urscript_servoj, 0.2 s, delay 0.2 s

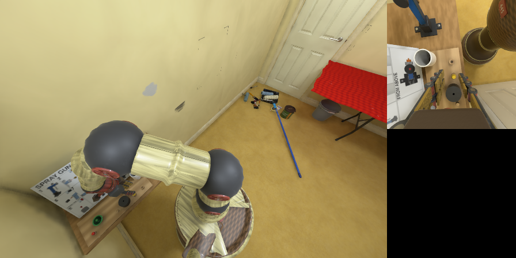R joints -32 3 55 91 -14 39 143, 430 203 111, -2 -19 -98, -99 16 -1, 40. Torso joints 276. Base. Camera 21 136 959, 37 -47 -80, -78 -62 0
servoj([-0.5635, 0.0518, 0.9555, 1.5808, -0.2460, 0.6841, 2.4938])
rq_move(178)
set_torso([0.276])
set_base([0.000, 0.000, 0.0000])

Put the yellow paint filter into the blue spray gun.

servoj([-0.4923, 0.0111, 1.0092, 1.6358, 0.0010, 0.4771, 2.4276])
